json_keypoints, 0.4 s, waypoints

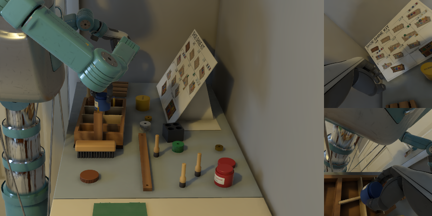R 272 66 121, 0 -1 -100, -66 75 0, 49, tips 16 14 124, 24 78 126, 6 78 125. L 352 366 169, 28 9 -96, -91 -28 -30, 12, tips 15 -33 125, 24 -61 126, 6 -60 125. Base. Camera 325 -1510 800, 9 91 -41, 100 -8 5
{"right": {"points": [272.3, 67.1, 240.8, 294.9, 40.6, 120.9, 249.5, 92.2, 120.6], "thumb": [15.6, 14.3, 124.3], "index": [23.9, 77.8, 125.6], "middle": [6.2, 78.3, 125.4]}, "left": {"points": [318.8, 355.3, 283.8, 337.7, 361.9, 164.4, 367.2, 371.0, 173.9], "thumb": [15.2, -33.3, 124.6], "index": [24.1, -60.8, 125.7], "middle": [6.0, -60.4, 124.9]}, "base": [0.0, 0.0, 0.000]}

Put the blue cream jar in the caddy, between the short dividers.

{"right": {"points": [237.4, 102.3, 227.6, 254.8, 81.0, 107.7, 219.8, 122.2, 107.5], "thumb": [16.5, 33.1, 121.3], "index": [22.8, 67.6, 124.3], "middle": [6.1, 68.0, 123.2]}, "left": {"points": [318.8, 355.6, 283.0, 337.6, 362.0, 163.6, 367.4, 371.2, 173.2], "thumb": [14.5, -33.1, 124.7], "index": [24.2, -60.3, 125.8], "middle": [6.0, -60.3, 124.9]}, "base": [-0.4, -0.5, 0.000]}
